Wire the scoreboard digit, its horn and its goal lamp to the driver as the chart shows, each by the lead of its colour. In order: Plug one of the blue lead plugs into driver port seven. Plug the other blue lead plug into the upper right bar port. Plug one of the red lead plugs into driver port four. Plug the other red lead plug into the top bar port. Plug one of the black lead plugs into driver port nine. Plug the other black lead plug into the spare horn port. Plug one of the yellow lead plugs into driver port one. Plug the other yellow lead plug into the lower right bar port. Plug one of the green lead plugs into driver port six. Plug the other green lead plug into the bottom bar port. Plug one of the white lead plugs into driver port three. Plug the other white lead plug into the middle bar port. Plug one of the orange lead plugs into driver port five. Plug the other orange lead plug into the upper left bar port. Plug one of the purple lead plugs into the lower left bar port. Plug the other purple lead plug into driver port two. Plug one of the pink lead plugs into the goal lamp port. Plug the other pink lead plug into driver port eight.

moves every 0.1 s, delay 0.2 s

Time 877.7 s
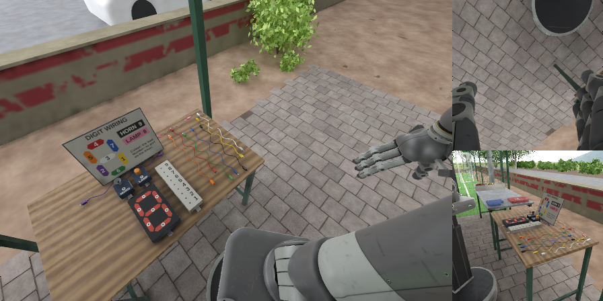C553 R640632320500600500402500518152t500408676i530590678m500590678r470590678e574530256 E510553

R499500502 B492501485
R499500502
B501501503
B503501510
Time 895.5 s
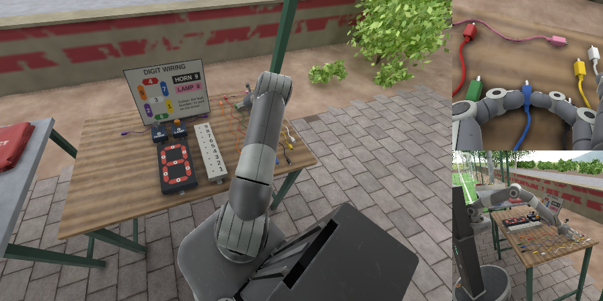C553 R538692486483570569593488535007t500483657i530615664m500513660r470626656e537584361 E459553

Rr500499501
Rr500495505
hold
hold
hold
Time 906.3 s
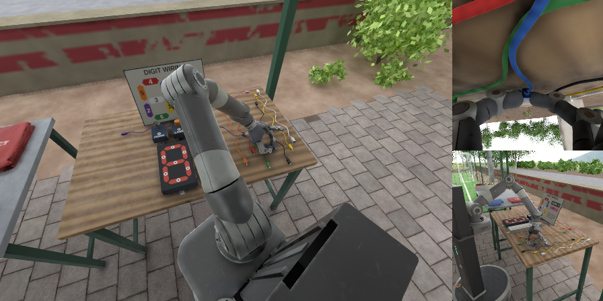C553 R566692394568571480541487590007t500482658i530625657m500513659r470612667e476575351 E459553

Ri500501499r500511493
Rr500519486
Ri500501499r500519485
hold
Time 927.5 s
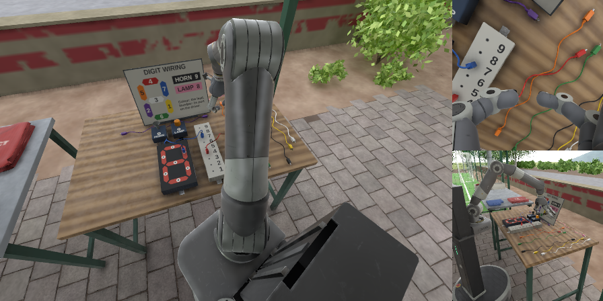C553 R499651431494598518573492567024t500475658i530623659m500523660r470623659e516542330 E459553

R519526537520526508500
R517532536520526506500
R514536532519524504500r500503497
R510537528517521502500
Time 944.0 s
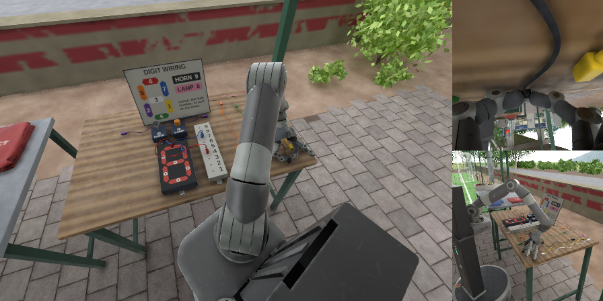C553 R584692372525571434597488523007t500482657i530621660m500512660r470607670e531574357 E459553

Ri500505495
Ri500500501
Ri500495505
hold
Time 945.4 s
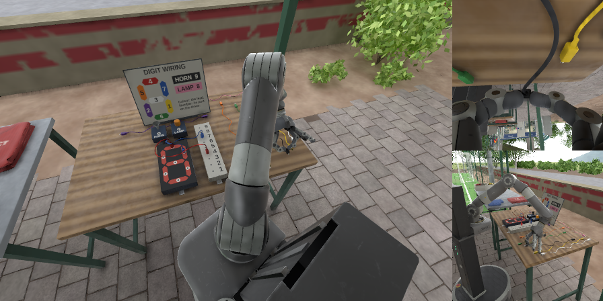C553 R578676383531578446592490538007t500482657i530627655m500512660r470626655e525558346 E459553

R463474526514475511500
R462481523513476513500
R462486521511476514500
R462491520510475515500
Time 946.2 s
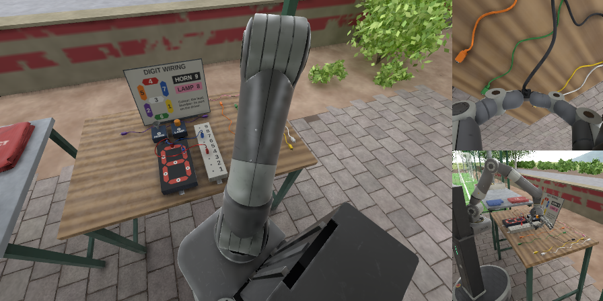C553 R544659405515599501542492590007t500482657i530627655m500512660r470626655e524538321 E459553

R462501518502475520500
R462501519501476520500
R459502520499476520500
R458502520497475520500
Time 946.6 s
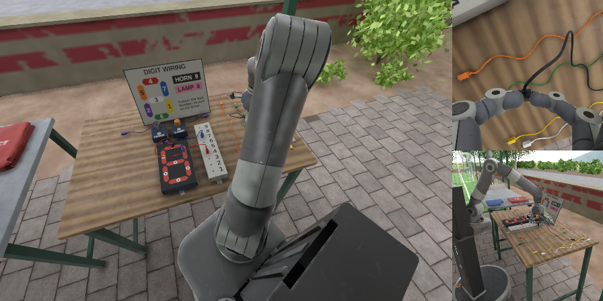C553 R526658414485599507506494600007t500482657i530627655m500512660r470626655e533542325 E459553

R457503521496475519500
R454504522494476519500
R451505521492476518500e498553551
R453507519492479515500e486554549
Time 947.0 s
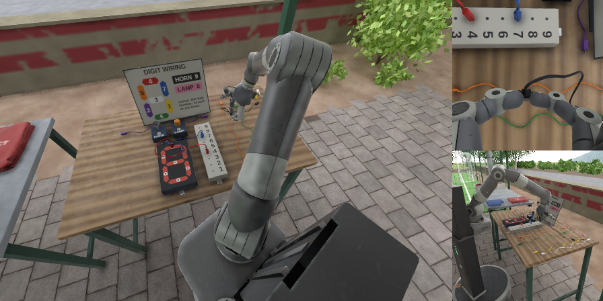C553 R506658422459591491469495595007t500482657i530627655m500512660r470626655e540558342 E459553

R455508515492482512500
R460510511492484510500
R463513508493487508500
R469514503495491506500
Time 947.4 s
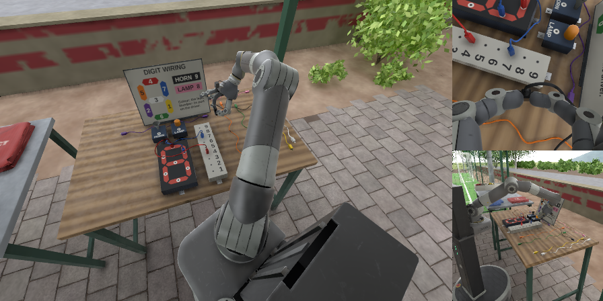C553 R485661430448578466441496581007t500482657i530627655m500512660r470626655e532582361 E459553

R478514497497495504500
R489509496498498502500
R496503499
R499501500500500500500
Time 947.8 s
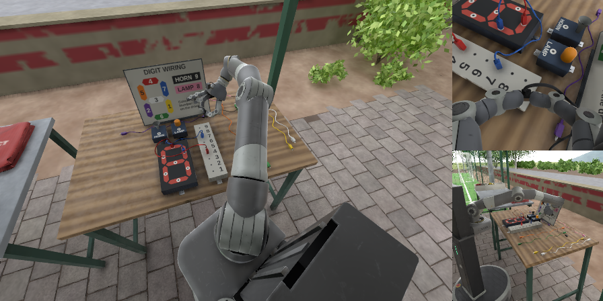C553 R473666430447571454432497573007t500482657i530627655m500512660r470626655e525594367 E460553

hold
hold
R497502497
R493505493
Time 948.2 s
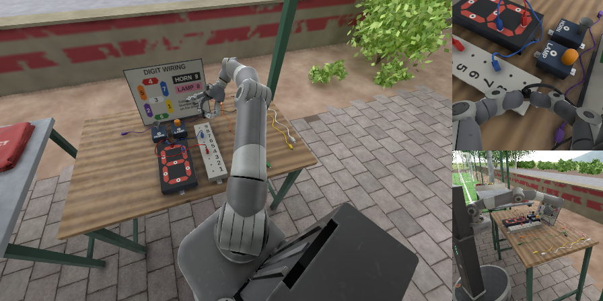C553 R473667430447571454432497573007t500482657i530627655m500512660r470626655e525594367 E459553

R490508489
R488511487
R489512488
R491513490
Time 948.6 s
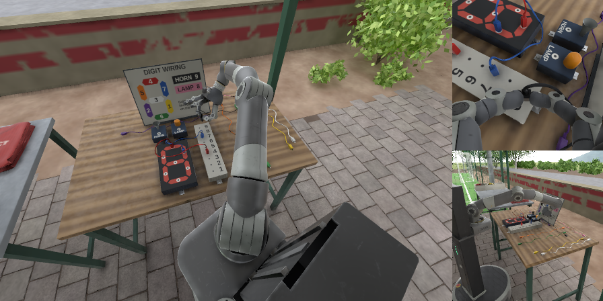C553 R469670426447571453432497573007t500482657i530627655m500512660r470626655e525591366 E459553

R494512494
R497510497
R499509499
R500508500
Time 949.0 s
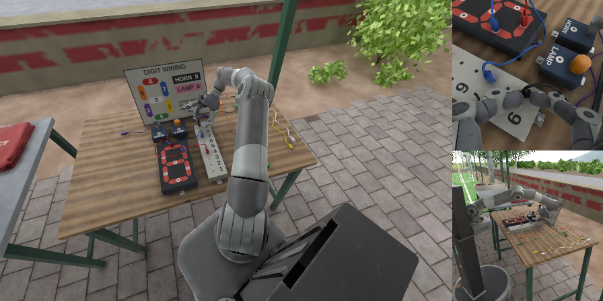C553 R466676423447571454432497573007t500482657i530627655m500512660r470626655e526590366 E459553

R500507500
R500508499
R499509499
R499511499
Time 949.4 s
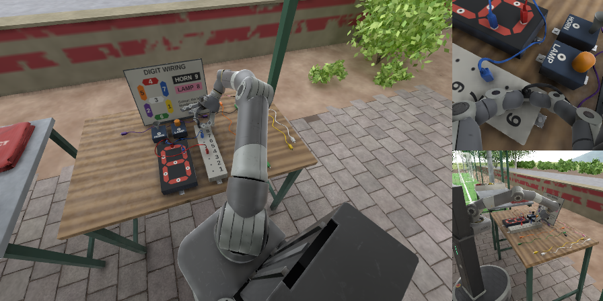C553 R465678423447571454432497573007t500482657i530627655m500512660r470626655e525592367 E459553

R499509499
hold
hold
R500504500t500496501i500498502m500490493r500499501
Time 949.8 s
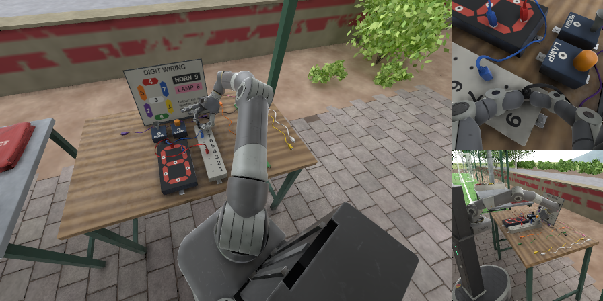C553 R465679423447571454432496573007t500482657i530627655m500512659r470626655e525592367 E459553

R500501500t500491502m500513501
R500500500t500490502m500516500
R502497500m500518501r500499501
R506488504t500498500m500512501
R511479509501499500500t500501500
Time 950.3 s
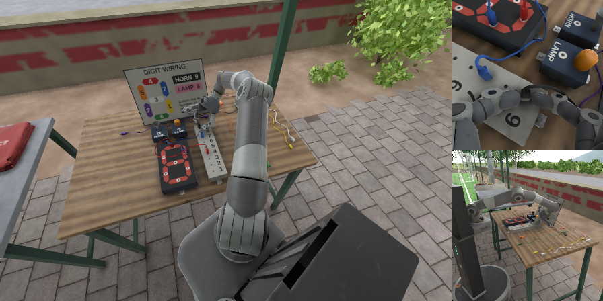C553 R466679423447571454432497573025t500474658i530625657m500523659r470625656e525592366 E459553

R520470514504498497500m500502501
R527466519507498493500t500502500m500499501
R535467524512497489500m500494500
R541472527515495486500m500493500
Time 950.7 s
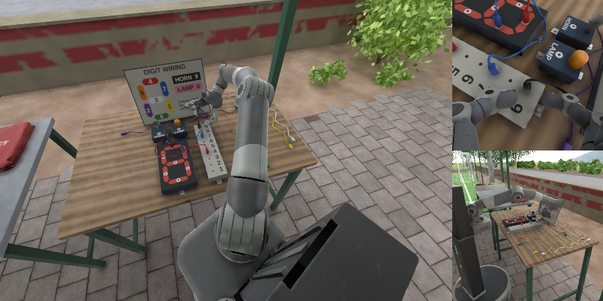C553 R473669428450575456430496572033t500474658i530625657m500531660r470625657e525588365 E459553

R545477527518495485500m500494500
R547484527520494484500
R549489527522494483500
R550494528523494483500e509469479
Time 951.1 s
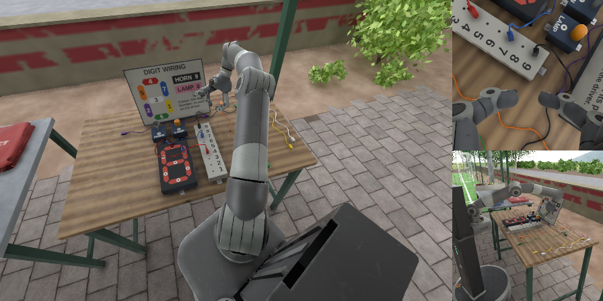C553 R492658440470592474425494566025t500475658i530625657m500524660r470625657e525577360 E460553

R551498528525494484500e513469477
R550503528526495484500e514471476
R548508527526495485500e515476479
R545513528525495486500e512483484
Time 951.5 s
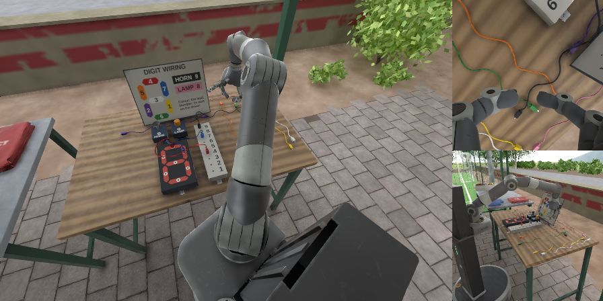C553 R516656453496600507418492556025t500475658i530625657m500523660r470625657e529564351 E459553

R542519528524496488500
R537526528523496490500
R531530526521496491500
R525534524518496492500
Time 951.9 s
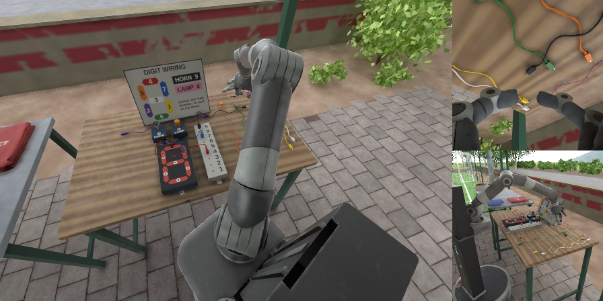C553 R536662466513590542413491548024t500475658i530625657m500523660r470625657e533561347 E459553

R517534520515497494500
R510531514512498496500
R506526511509498497500
R504523510505499498500
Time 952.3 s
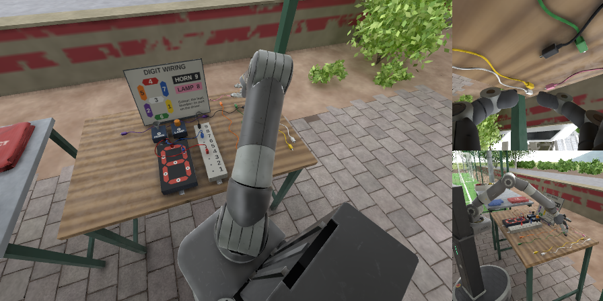C553 R546676477520575563409489541024t500475658i530625657m500523660r470625657e524567354 E459553

R502518508503500499500
R501510504
hold
hold
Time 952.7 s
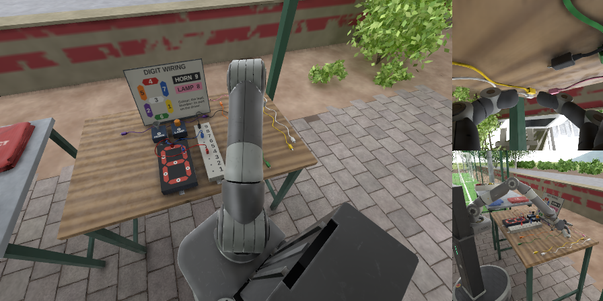C553 R548684480520570568409489539024t500475658i530625657m500523660r470625657e515574359 E459553

hold
R499501500
hold
R500501500
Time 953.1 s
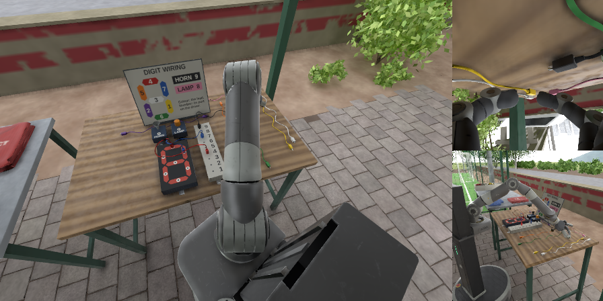C553 R548684481520570568409489539024t500475658i530625657m500523660r470625657e514574359 E459553

hold
hold
R491492494
R483486490500502500500
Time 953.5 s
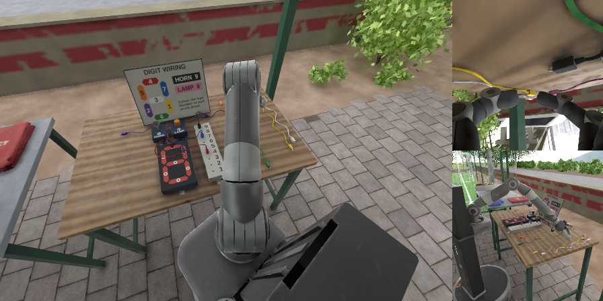C553 R548685481520570568409489539024t500475658i530625657m500523660r470625657e514574359 E459553

R480488491499512500500
R481495495498522501500
R481499499498528501500
R483499499498531501500
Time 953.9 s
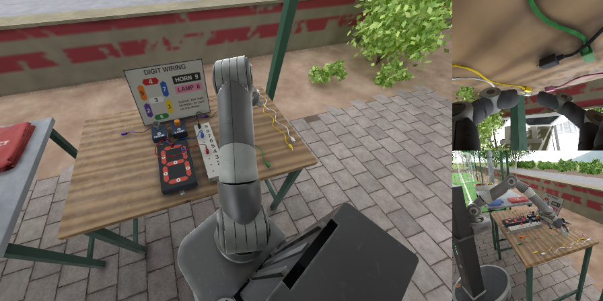C553 R541681478528571565414488550024t500475658i530625657m500523660r470625657e501572357 E459553

R484500499498530501500
R486501499498527501500
R487503499498524501500
R488505499499520501500
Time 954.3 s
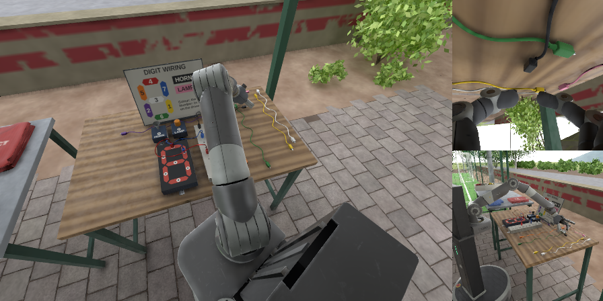C553 R535680477551573545444488582024t500475658i530625657m500523660r470625657e491582361 E459553

R491509500500513500500
R494512501500506500500
R497508501500502500500
hold
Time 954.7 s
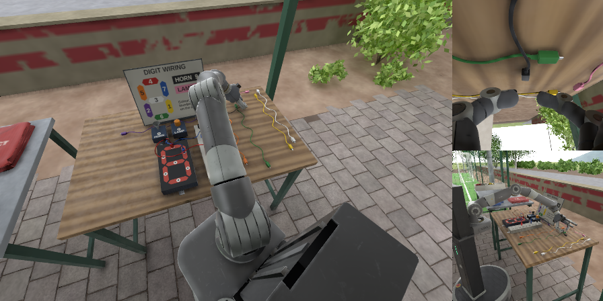C553 R530683476560575530467489594024t500475658i530625657m500523660r470625657e488594365 E459553

hold
hold
hold
R501500500
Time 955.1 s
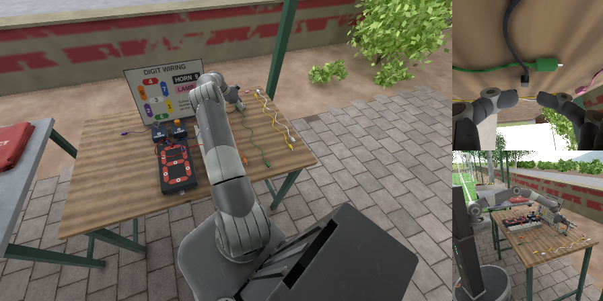C553 R530684476560575529468489594024t500475658i530625657m500523660r470625657e488595365 E459553

hold
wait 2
R502504500500502498500
R504508501501504497500
R503511502501503497500
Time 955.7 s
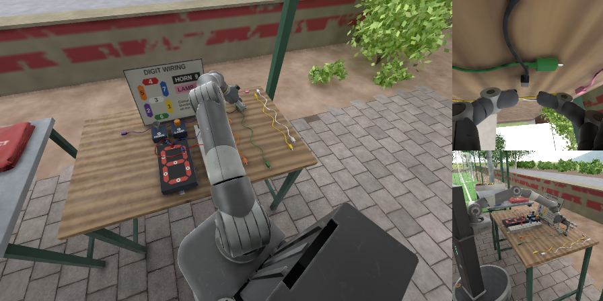C553 R530685477560574529468489594024t500475658i530625657m500523660r470625657e488596366 E460553

R503511501501503497500
R502510501
R501508500
R501504500
